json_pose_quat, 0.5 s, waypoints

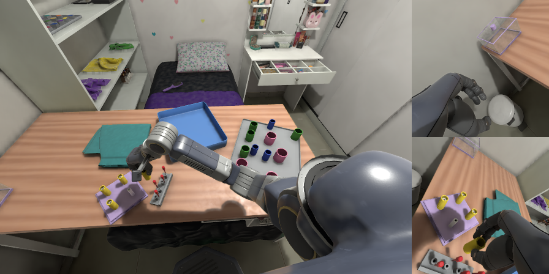R 464 36 139, -1 -1 -100, 69 72 -2, 14, tips 15 33 124, 24 63 125, 6 61 125, -10 43 56, -22 42 51. L 342 495 166, 0 0 -100, -61 -80 0, 29, tips 14 -25 124, 24 -69 125, 6 -69 125, -10 -40 66, -21 -39 60. Base. Head -26 49. Camera 103 -33 665, 59 -29 -75, -44 -90 0
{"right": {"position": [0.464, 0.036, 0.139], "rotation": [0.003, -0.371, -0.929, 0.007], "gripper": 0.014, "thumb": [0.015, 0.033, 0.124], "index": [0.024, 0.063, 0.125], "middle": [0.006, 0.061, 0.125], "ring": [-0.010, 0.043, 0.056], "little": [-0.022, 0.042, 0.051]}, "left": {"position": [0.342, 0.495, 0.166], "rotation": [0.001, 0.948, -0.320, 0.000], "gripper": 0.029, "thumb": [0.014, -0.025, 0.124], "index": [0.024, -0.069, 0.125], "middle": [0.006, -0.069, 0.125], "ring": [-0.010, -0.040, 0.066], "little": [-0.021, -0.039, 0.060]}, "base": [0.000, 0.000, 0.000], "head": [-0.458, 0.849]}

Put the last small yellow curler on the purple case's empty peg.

{"right": {"position": [0.466, 0.118, 0.121], "rotation": [0.002, -0.261, -0.965, 0.004], "gripper": 0.000, "thumb": [0.016, 0.043, 0.122], "index": [0.023, 0.057, 0.124], "middle": [0.006, 0.057, 0.123], "ring": [-0.010, 0.042, 0.056], "little": [-0.021, 0.040, 0.053]}, "left": {"rotation": [0.002, 0.949, -0.314, 0.001]}}
